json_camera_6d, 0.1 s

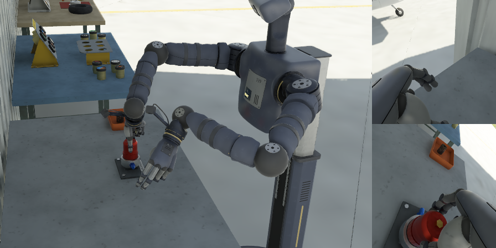R -210 79 1863, -4 91 42, -9 -42 90, 46, tips 15 15 124, 24 77 125, 5 76 125, -10 43 56, -22 42 51. L -129 163 1492, -52 76 38, 7 -41 91, 61, tips 15 -9 124, 24 -85 125, 7 -85 125, -10 -41 66, -21 -39 60. Base. Camera 962, 4 -91 -42
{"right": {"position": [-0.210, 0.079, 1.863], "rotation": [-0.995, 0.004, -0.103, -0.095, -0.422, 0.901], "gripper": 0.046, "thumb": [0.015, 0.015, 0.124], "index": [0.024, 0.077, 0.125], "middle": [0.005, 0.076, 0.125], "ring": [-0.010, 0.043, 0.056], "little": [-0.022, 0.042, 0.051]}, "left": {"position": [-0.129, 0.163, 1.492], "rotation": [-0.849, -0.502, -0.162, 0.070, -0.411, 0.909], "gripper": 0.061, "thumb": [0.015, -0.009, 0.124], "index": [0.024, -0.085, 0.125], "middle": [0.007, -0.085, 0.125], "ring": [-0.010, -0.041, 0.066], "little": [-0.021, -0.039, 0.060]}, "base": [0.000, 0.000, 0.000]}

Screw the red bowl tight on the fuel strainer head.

{"right": {"position": [-0.211, 0.078, 1.862], "rotation": [-0.993, 0.017, -0.116, -0.112, -0.417, 0.902], "gripper": 0.049, "thumb": [0.014, 0.013, 0.124], "index": [0.024, 0.079, 0.125], "middle": [0.005, 0.078, 0.125], "ring": [-0.010, 0.043, 0.055], "little": [-0.021, 0.041, 0.051]}, "left": {"position": [-0.129, 0.163, 1.492], "rotation": [-0.849, -0.502, -0.162, 0.070, -0.411, 0.909], "gripper": 0.061, "thumb": [0.015, -0.009, 0.124], "index": [0.024, -0.085, 0.125], "middle": [0.007, -0.085, 0.125], "ring": [-0.010, -0.041, 0.066], "little": [-0.021, -0.039, 0.060]}, "base": [0.000, 0.000, 0.000]}
